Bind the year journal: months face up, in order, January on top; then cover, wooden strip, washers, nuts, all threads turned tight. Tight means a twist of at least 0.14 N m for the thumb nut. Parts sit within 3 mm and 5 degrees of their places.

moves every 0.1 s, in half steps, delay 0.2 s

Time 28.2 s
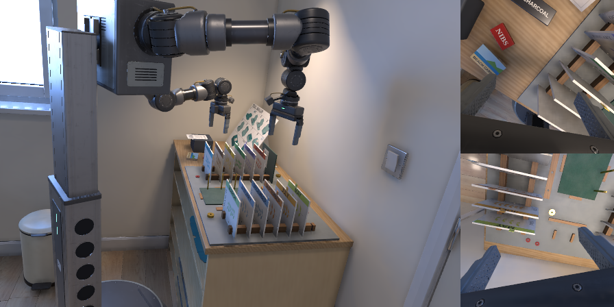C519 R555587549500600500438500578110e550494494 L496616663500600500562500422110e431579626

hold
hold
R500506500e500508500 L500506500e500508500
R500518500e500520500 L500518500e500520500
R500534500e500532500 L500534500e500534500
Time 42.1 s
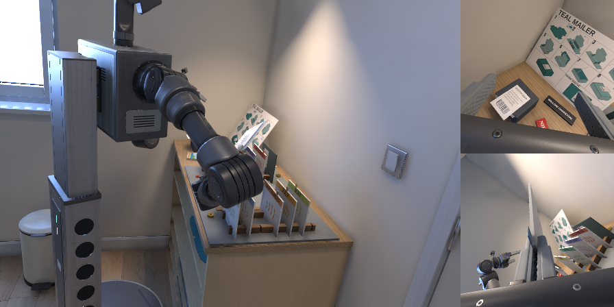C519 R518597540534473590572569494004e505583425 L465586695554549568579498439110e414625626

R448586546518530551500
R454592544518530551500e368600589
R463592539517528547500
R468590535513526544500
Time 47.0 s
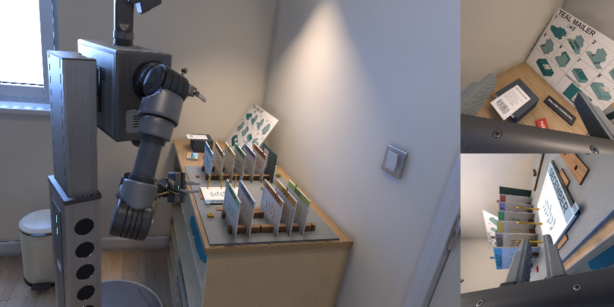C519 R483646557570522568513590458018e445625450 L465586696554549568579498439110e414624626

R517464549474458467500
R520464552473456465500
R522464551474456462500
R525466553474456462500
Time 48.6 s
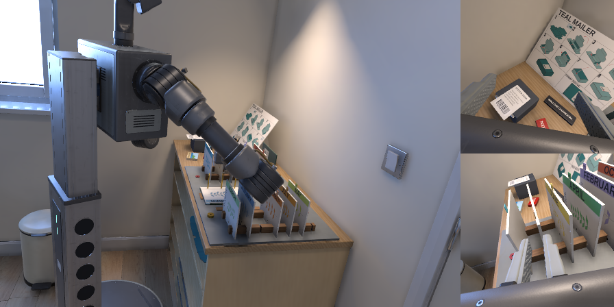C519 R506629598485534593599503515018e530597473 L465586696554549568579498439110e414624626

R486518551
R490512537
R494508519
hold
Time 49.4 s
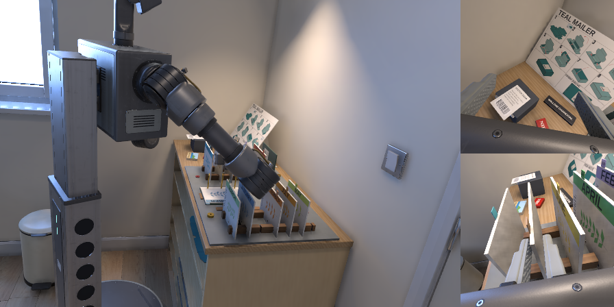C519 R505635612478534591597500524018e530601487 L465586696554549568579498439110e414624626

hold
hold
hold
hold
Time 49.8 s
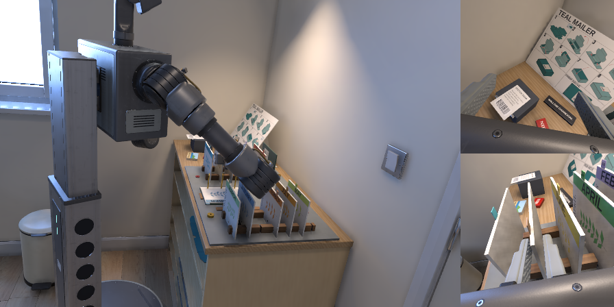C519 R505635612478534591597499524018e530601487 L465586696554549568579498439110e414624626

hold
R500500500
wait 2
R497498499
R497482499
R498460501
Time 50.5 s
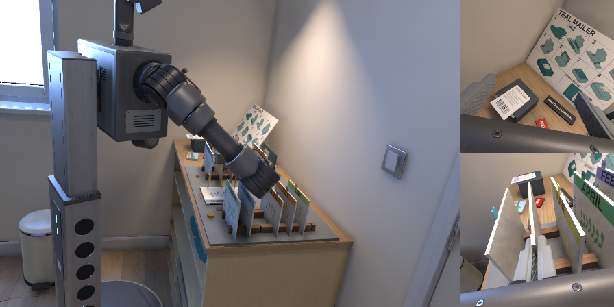C519 R505635612478534591597500524004e530601487 L465586696554549568579498439110e414624626

R500432500
R500414500503500503500
R502406495510506511500
R506412487519514519500e502490470
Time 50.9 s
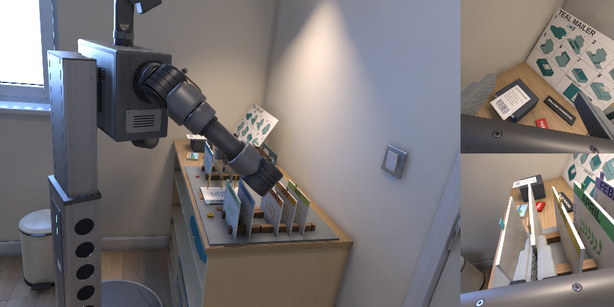C519 R504627612478535591597499524004e533598487 L465586696554549568579498439110e414624626

R507416478527520529500
R507422472533524535500
R510432467537528538500
R509448461535530541500
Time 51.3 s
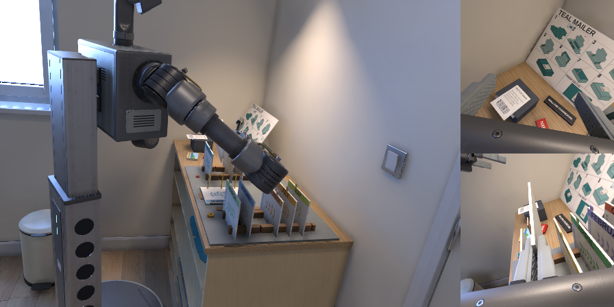C519 R505608610483521596598510515004e534595481 L465586696554549568579498439110e414624626

R505466454537532544500
R501484449535532545500
R497506444531534546500
R495524438530534549500
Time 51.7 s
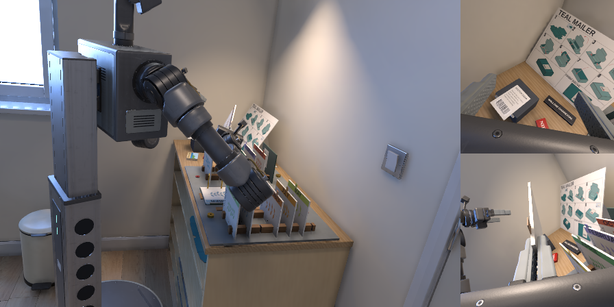C519 R507596601502493600593538501004e522606471 L465586696554549568579498439110e414624626

R490540436528534550500
R487552433526534550500
R484566429525536548500e365548478
R482574430524536549500
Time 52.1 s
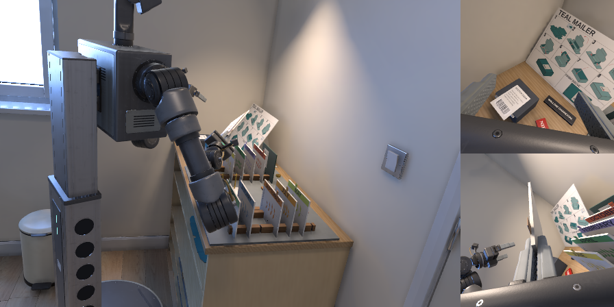C519 R506600588531478592573568492004e498621463 L465586696554549568579498439110e414624626

R479582433522534550500
R477588436520534550500
R479588440518532546500
R478588444516530545500
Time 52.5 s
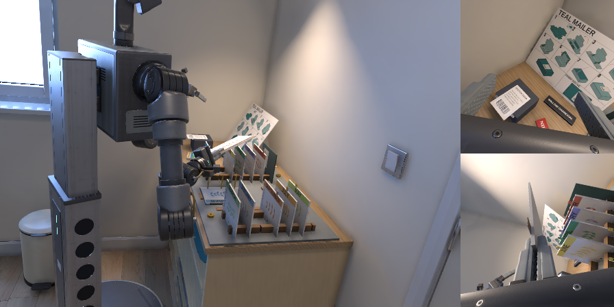C519 R503615574561480577540591492004e470629459 L465586696554549568579498439110e414625626

R482580454513526538500
R485566465511520530500
R491546480506512517500
R497528492
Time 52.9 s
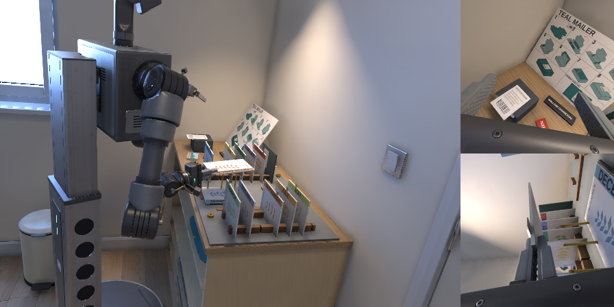C519 R499633562580495560508600498004e448630459 L464586696554549568579498439110e414625626

R500516500
hold
R499502503
hold
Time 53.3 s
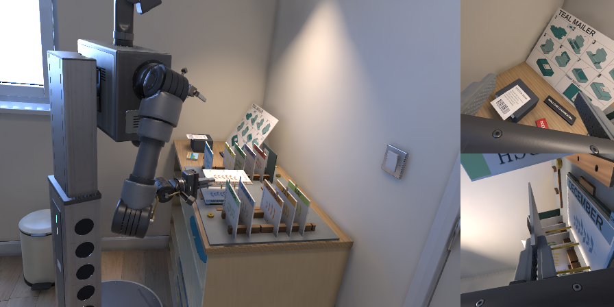C519 R498640559583500555500600500004e443630460 L465586696554549568579498439110e414625626

R500500500
hold
hold
R498504501
R498508501
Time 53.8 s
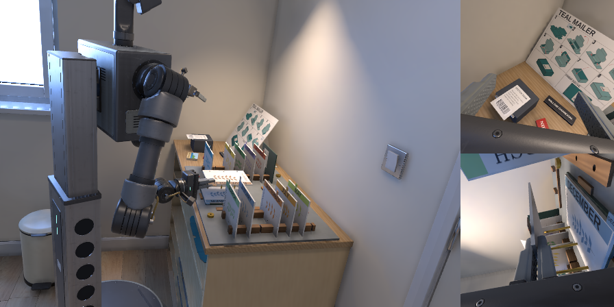C519 R498641559583500555500600500004e443630460 L465586696554549568579498439110e414625626

R498512501e509502501
R500516500500498500500e509502501
R500520500494498500500e504500501
R500520500489500498500
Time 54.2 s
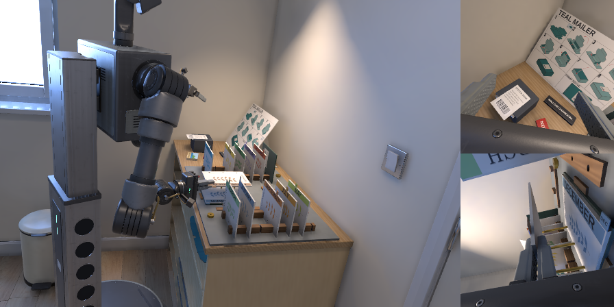C519 R497643559583500556500600500004e444630461 L464586696554549568579498439110e414625626

R501520502486500496500
R501522502486500496500
R500522500486500496500
R498520501488500496500
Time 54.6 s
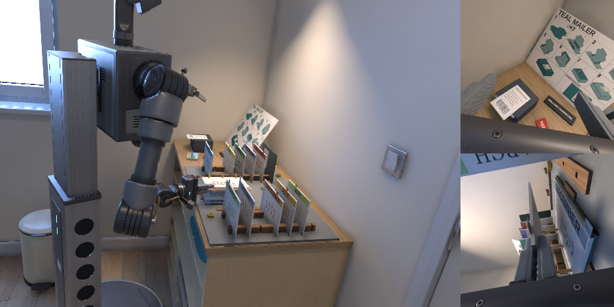C519 R497647560583503556501600493004e444630461 L465586696554549568579498439110e414624626

R498510501493500498500
hold
R500500500
hold
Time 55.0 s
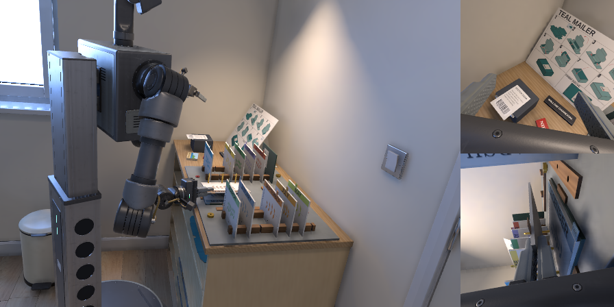C519 R497651560583506556503599485004e444631462 L465586696554549568579498439110e414624626

R500500500499500498514
hold
R500500500500500500500
hold
R499502498499500503500
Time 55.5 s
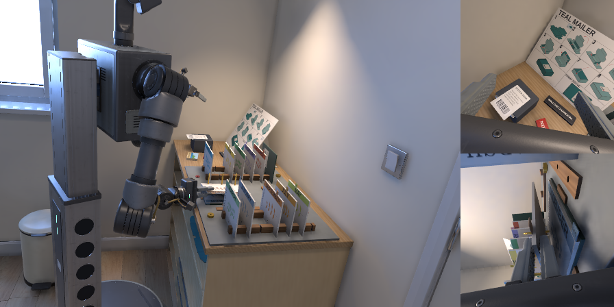C519 R497651560583506555504599484016e444631462 L465586696554549568579498439110e414624626

R497514497490500514500
R489526493483500525500
R473518482488500519500
R456504471
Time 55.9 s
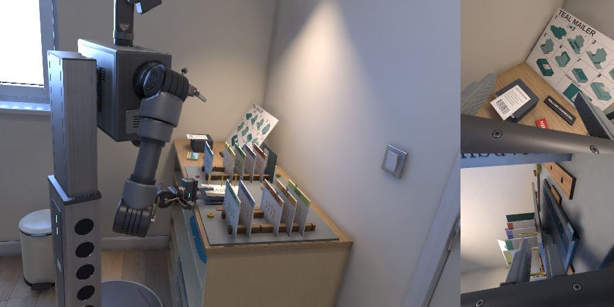C519 R497653559582514555497598480018e444631462 L465586696554549568579498439110e414624626

R448494465
R453486470499498498500
R473474490492488494500
R497462516483478489500
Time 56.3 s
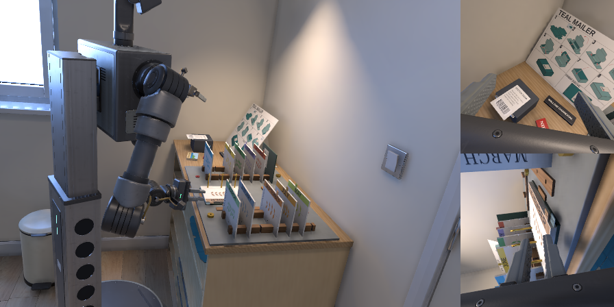C519 R488653553581521554491597476018e438627457 L465586696554549568579498439110e414624626

R521452537477468483500
R537446551473460478500e600506490
R551440561470454475500
R563438569467454473500
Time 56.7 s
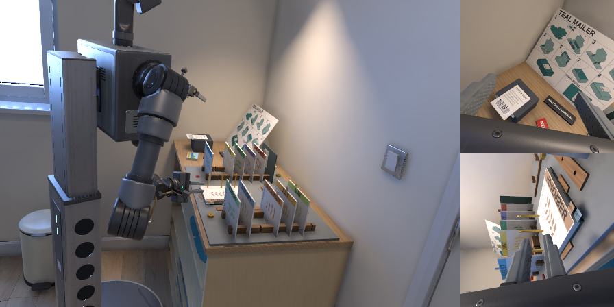C519 R488645558572522566506592462018e443626452 L464586696554549568579498439110e414625626

R571438575467454471500
R577442579468454469500
R582446577472454468500
R587452573474454467500
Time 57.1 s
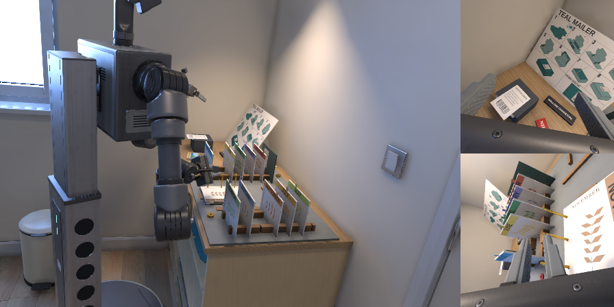C519 R502632573552527581540577449018e472627455 L465586696554549568579498439110e414624626

R593464567477456464500
R598476563480454462500
R596490557485452463500e623386531
R596500555489450463500
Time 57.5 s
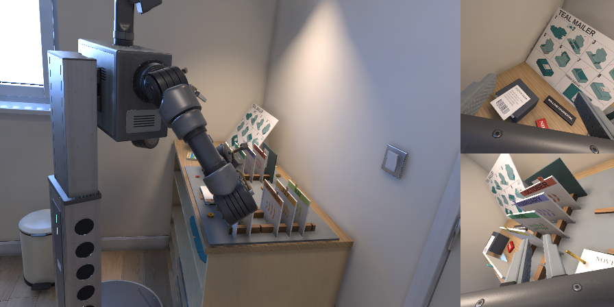C519 R521623589532531590573552456018e513611463 L465586696554549568579498439110e414624626

R593512552494448464500
R585522549496448465500
R576528547497448467500
R565528547498452469500
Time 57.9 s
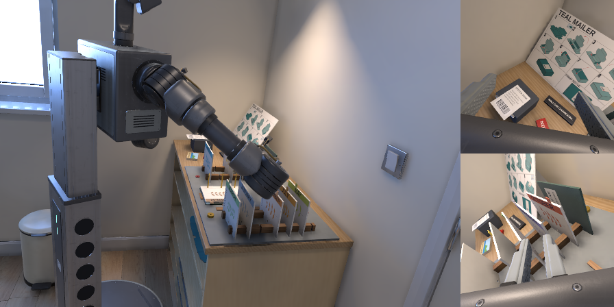C519 R541623601507532594596524485018e533592471 L465586696554549568579498439110e414625626

R551528548500458475500
R537530551502466480500
R515528554500480487500
R494524555
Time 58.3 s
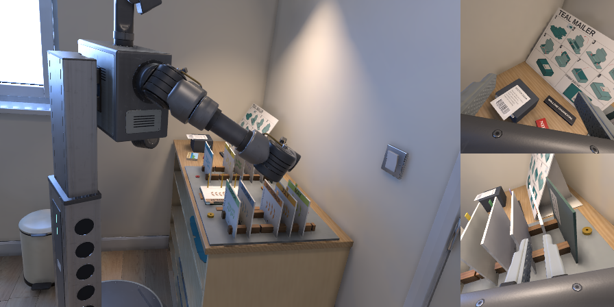C519 R554630611481534592598504519018e540587489 L465586696554549568579498439110e414625626

R488518549
R490512537
R495508521
R498504507
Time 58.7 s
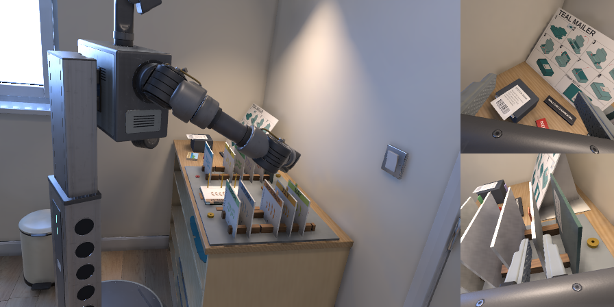C519 R554634621477534591597500525018e540587505 L465586696554549568579498439110e414625626

hold
hold
R500500500500500500482
hold
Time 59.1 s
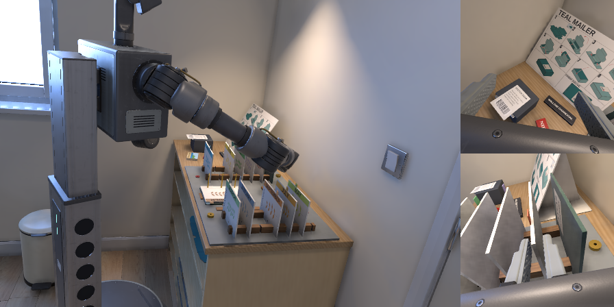C519 R553635624478535591597500524018e539587507 L465586696554549568579498439110e414625626

hold
hold
hold
hold
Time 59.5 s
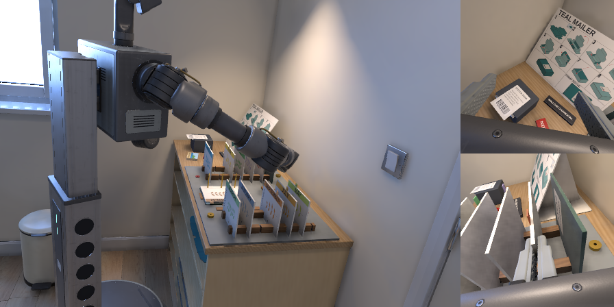C519 R553635624477535591597500524004e539587508 L465586696554549568579498439110e414625626

R500496500
R500482500
R500460500
R499436498
R499414498503502501500
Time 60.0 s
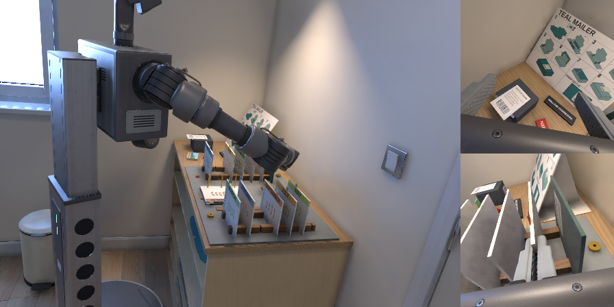C519 R553633624477535591597500524004e539587507 L465586696554549568579498439110e414625626

R495392491512506509500
R488378483521514518500
R481376471531522527500
R473384461535526534500
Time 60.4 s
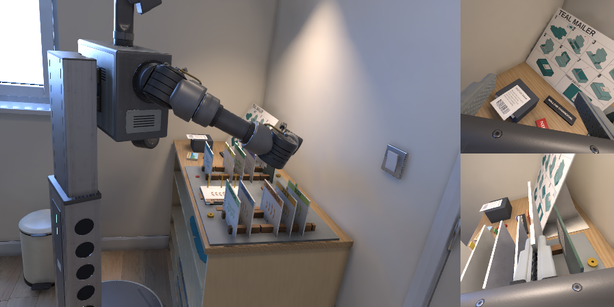C519 R552613623480529593598503520004e543581501 L465586696554549568579498439110e414625626

R462412452537528540500
R453442444536532542500
R442476438532534544500
R436500431529534547500
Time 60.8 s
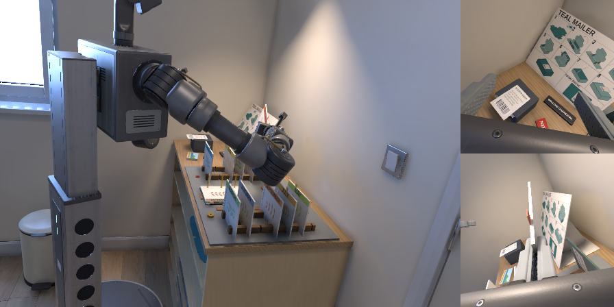C519 R546591614496502600597526503004e539588484 L465586696554549568579498438110e414625626

R429522425527534548500
R426540422525534548500e389596454
R425558420525536548500e364600463
R425570420525536548500
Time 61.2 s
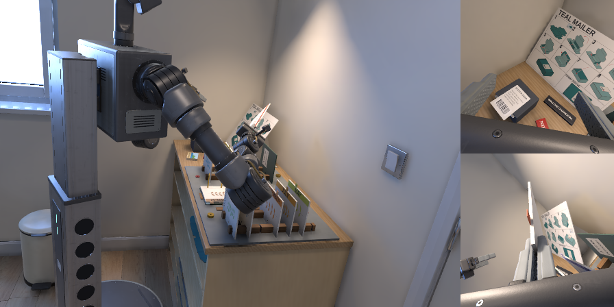C519 R534591601520487597584553490004e523605470 L465586696554549568579498439110e414625626

R426578422525536548500
R428584422524536549500
R429592425523536547500
R432594428522536545500
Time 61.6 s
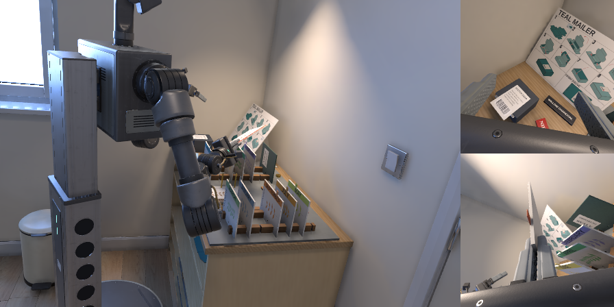C519 R517606581553483583551585485004e491624463 L465586696554549568579498439110e414624626

R436596433522532545500
R443592440523528541500
R451584451518524534500e408496503
R461572463514520527500
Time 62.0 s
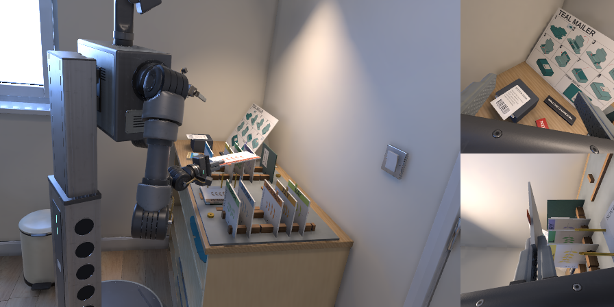C519 R504626566575493565517598492004e456630459 L464586696554549568579498439110e414624626

R478552480510512516500
R493532492
R499516498
R500508500
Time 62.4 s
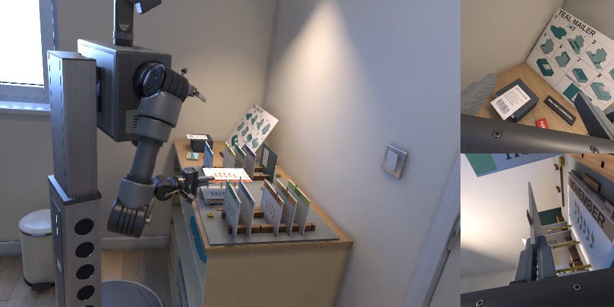C519 R497639559583500555500600501004e441629460 L464586696554549568579498439110e414625626

hold
hold
R499506503500498500500
R501512504
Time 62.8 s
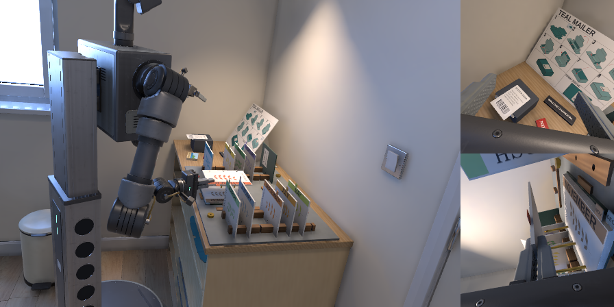C519 R497641559583500555500600500004e441629460 L465586696554549568579498439110e414625626

R501514502
R500516500
R500518500495500498500
R500520500488500496500
